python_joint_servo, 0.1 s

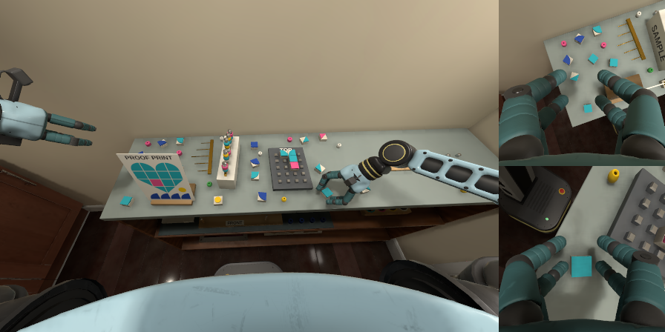R joints 64 85 -90 112 113 -58 -18, 358 -279 37, -6 53 -85, 87 44 21, 36, tips 19 -26 131, 19 26 131, -19 26 131, -19 -26 131. L joints 44 109 -37 118 -72 59 -95, 448 403 265, 50 -18 -85, -34 -94 0, 36, tips 19 26 131, 19 -26 131, -19 -26 131, -19 26 131. Torso joints 734. Base. Head -3 56. Camera 123 -3 572, 55 -3 -83, -5 -100 0
right.servo_j([1.110, 1.491, -1.570, 1.955, 1.969, -1.020, -0.307])
right.gripper.move(0.036)
right.move_thumb(0.019, -0.026, 0.131)
right.move_index(0.019, 0.026, 0.131)
right.move_middle(-0.019, 0.026, 0.131)
right.move_ring(-0.019, -0.026, 0.131)
left.servo_j([0.769, 1.895, -0.648, 2.062, -1.255, 1.031, -1.653])
left.gripper.move(0.036)
left.move_thumb(0.019, 0.026, 0.131)
left.move_index(0.019, -0.026, 0.131)
left.move_middle(-0.019, -0.026, 0.131)
left.move_ring(-0.019, 0.026, 0.131)
torso.move(0.734)
base.move(0.000, 0.000, 0.000)
head.move(-0.050, 0.980)

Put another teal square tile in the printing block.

right.servo_j([1.098, 1.479, -1.577, 1.942, 1.962, -1.002, -0.315])
right.move_middle(-0.019, 0.025, 0.131)
